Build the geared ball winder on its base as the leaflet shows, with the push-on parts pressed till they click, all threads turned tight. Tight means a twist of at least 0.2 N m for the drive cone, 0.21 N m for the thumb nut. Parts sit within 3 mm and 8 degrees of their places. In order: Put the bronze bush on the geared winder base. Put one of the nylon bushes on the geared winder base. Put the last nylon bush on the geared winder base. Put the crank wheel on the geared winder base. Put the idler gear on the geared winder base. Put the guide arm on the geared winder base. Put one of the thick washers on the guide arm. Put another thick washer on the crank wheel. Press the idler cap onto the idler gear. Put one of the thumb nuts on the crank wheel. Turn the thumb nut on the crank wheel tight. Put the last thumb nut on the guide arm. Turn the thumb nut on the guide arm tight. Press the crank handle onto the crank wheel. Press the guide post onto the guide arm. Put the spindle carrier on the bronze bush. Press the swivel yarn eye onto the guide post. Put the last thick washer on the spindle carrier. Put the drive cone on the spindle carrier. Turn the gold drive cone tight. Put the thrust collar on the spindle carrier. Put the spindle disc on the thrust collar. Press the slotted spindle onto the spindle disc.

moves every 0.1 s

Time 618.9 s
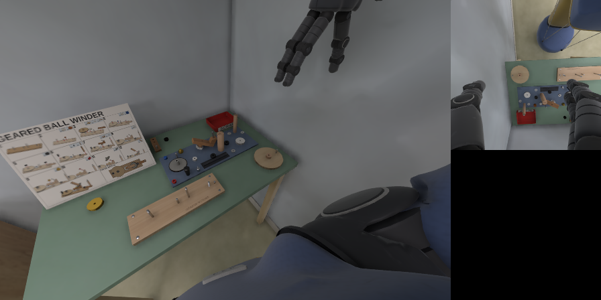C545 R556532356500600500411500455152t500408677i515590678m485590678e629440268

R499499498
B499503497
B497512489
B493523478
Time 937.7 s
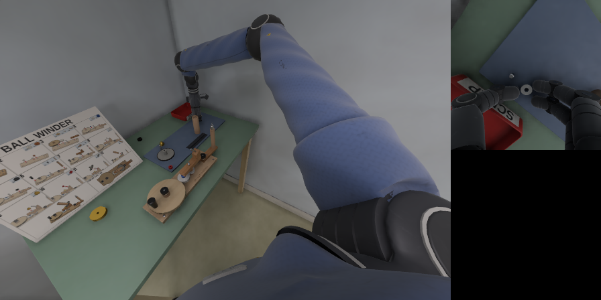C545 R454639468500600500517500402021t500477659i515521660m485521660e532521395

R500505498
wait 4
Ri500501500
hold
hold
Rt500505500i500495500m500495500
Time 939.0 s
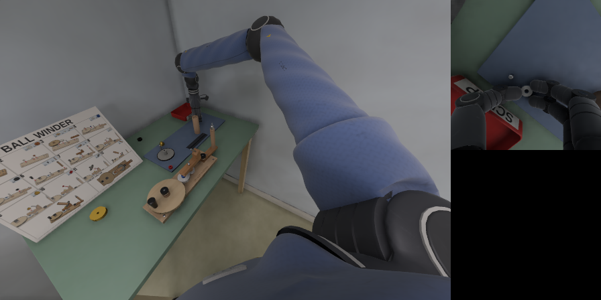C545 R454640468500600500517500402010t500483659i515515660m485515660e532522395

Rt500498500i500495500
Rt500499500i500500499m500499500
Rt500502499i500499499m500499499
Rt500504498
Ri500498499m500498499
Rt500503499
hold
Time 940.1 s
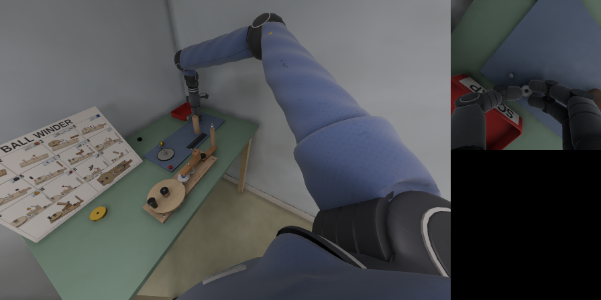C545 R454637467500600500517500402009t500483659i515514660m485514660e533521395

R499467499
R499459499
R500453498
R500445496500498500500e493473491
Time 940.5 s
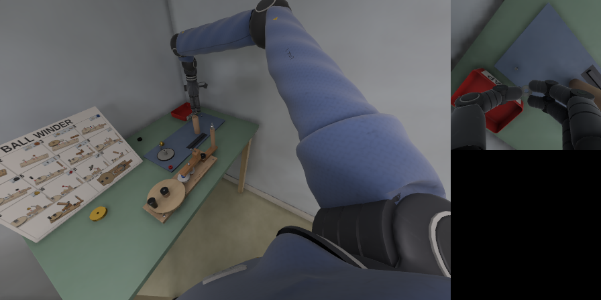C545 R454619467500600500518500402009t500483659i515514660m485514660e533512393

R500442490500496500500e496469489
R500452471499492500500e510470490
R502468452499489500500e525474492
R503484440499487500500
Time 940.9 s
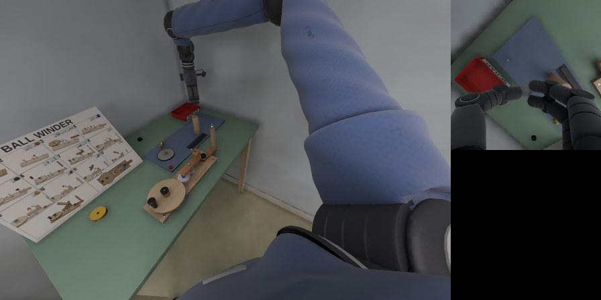C545 R455601453500600501530501405009t500483659i515514660m485514660e541498388

R503494435499487500500
R502499433499486499500
R502500433499486499500e523492496
R502499432498487500500e521493496
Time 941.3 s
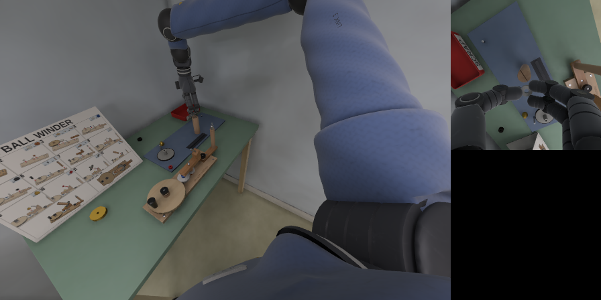C545 R456601426500600501549501413009t500483659i515514660m485514660e554492386

R503499432498487500500e519494496
R503499432498487500500e515495496
R502499432498486500500e512496497
R502499432499486500500e509496497
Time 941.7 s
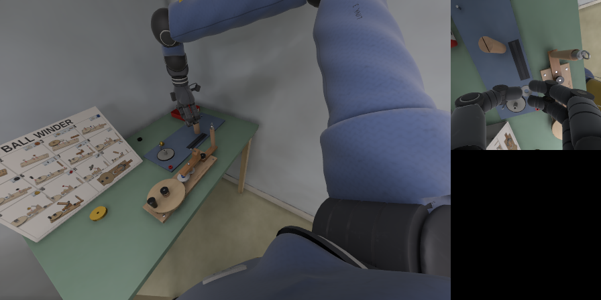C545 R457601398500600501565501424009t500483659i515514660m485514660e561488383

R502499433499487500500e506496497
R502499433498487500500e503496497
R502499433498486500500e500495497
R502502436498486500500e497497499
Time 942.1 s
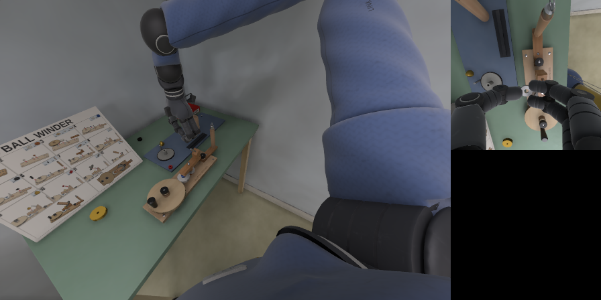C545 R458601371500600502579501438009t500483659i515514660m485514660e562484381

R502507442498487500500e493500501
R502516456498490499500
R501525470498493499500
R500528483499496500500
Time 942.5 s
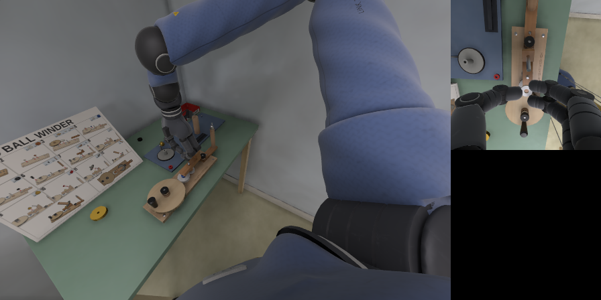C545 R459609355501600501586500449009t500483659i515514660m485514660e557485383

R500524492
R500517496
R500510497
R499504498
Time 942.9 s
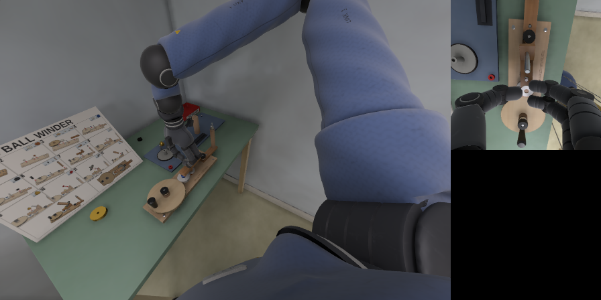C545 R459616354500600500586500450009t500483659i515514660m485514660e555490385

hold
hold
R500499499
Re503500500
hold
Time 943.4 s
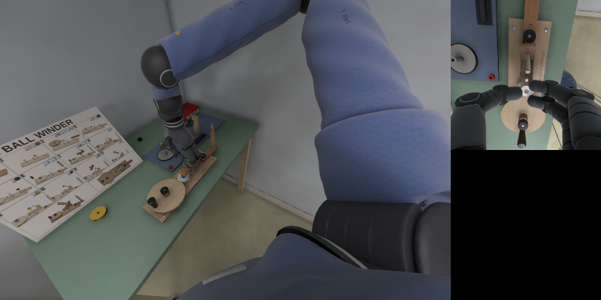C545 R459616354500600500586500450009t500483659i515514660m485514660e555491385

hold
hold
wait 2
R502502503500500501500
R504506507500500502500
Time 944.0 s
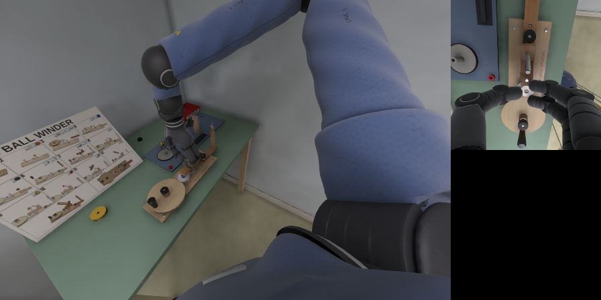C545 R459616354500600500586500450009t500483659i515514660m485514660e556491385

R504509506500500502500
R502509503500500502500
R500507500
R500504498
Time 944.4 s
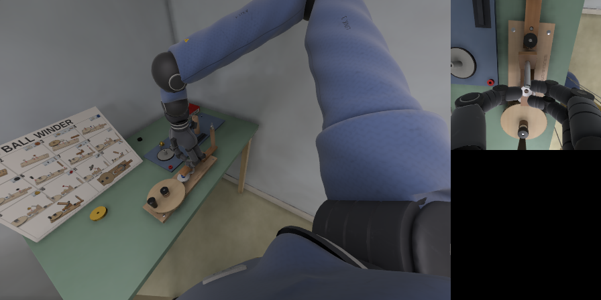C545 R461621357497600500586503450009t500483659i515514660m485514660e559495387

R500503498
R500503499
R500502499
hold
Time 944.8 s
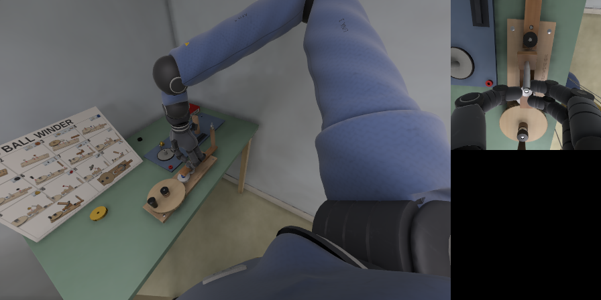C545 R461622357497600500586503450009t500483659i515514660m485514660e559496388

hold
hold
R499501499
R499504499
R500505499
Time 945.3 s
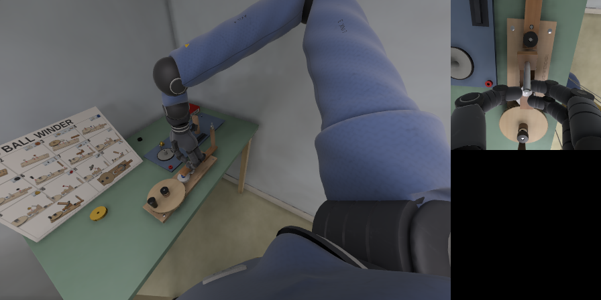C545 R461623357497600500586503450009t500483659i515514660m485514660e558497388

R500503498e500502501
R500501498
R499500498i500498500
hold
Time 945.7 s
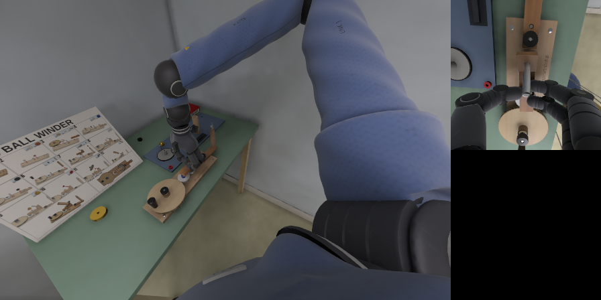C545 R461625357497600500586503450008t500483658i515513660m485513660e558497388

hold
hold
Rt500501500i500499500m500499500
Rt500499500i500501500m500501500
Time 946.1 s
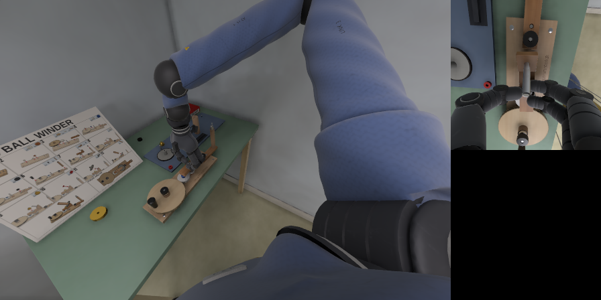C545 R461625357497600500586503450008t500483659i515513660m485513660e558497388

Rt500497500i500503500m500503500
Rt500496500i500504500m500504500
Rt500494500i500506500m500507500
Rt500497500i500505500
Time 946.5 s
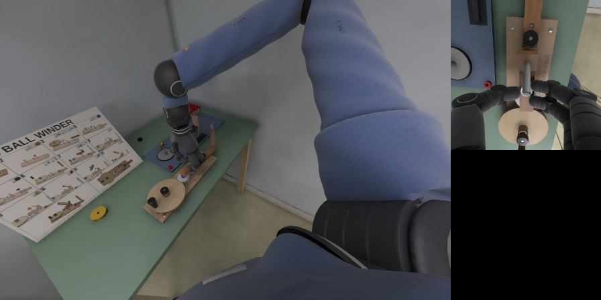C545 R461625357497600500586503450017t500478659i515518660m485518660e558497388

Ri500504500
hold
hold
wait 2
R500492499t500498500i500503500m500503500
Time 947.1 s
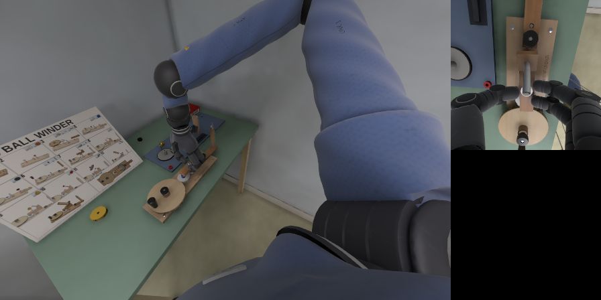C545 R461625357497600500586503450021t500478659i515521660m485521660e558497388

R500485499
R500476498t500498500i500502500
R499469499e510483491
R497462501500499500500e510479488
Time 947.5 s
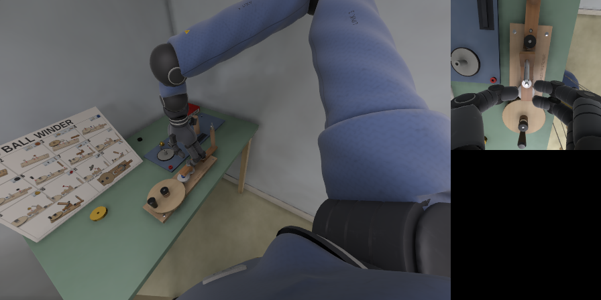C545 R461614357497600500586503450025t500476658i515523660m485523660e560491385

R492458506500495500500e508478487
R481463518500486499500
R468472531500477499500
R458485540500473499500e468493498
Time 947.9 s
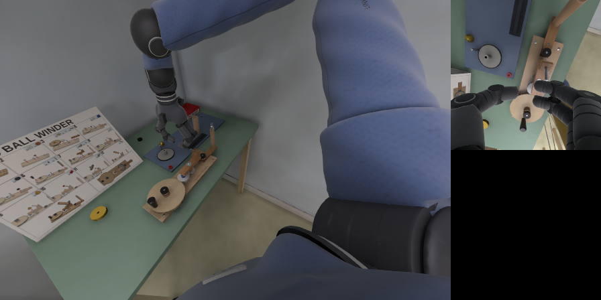C545 R451600366497600499596502472025t500476658i515523660m485523660e558483381

R455496543501472499500e460496499
R454500544502472500500e456498498
R454500544502472500500e455499497
R454499544502473500500e453500496
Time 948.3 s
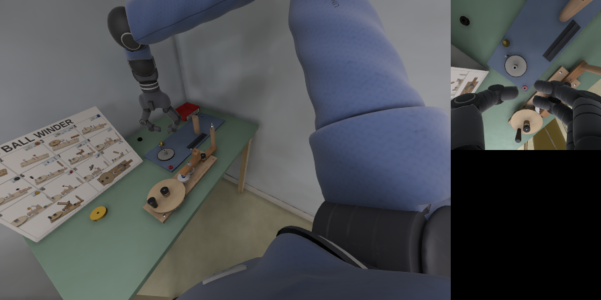C545 R432600386500600498599501513025t500476658i515523660m485523660e540481380

R454501545502472501500e450502494
R456508543502472501500
R459517539502473500500
R472532526502480500500
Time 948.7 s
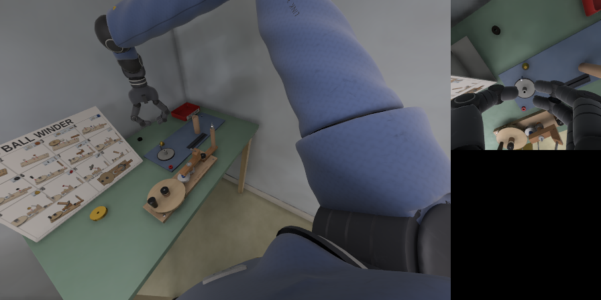C545 R414604403501600498586500550025t500476658i515523660m485523660e518483377

R485545513502488501500
R496548504502494501500
R500542500
R500534498
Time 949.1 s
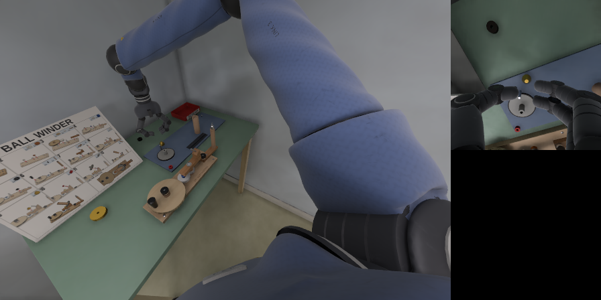C545 R412623406501600499582500557025t500476658i515523660m485523660e511493380

R500527497
R500518497
R500512498e498508503
hold
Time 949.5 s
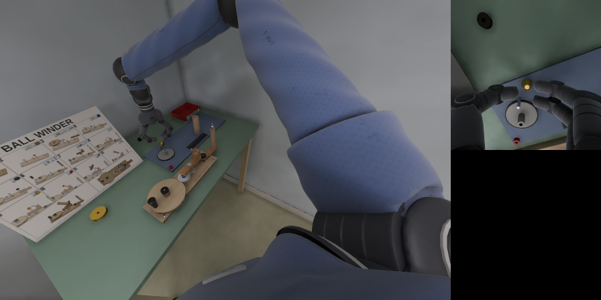C545 R412631405501600500582500557025t500476658i515523660m485523660e510498383

hold
hold
hold
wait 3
R500505498
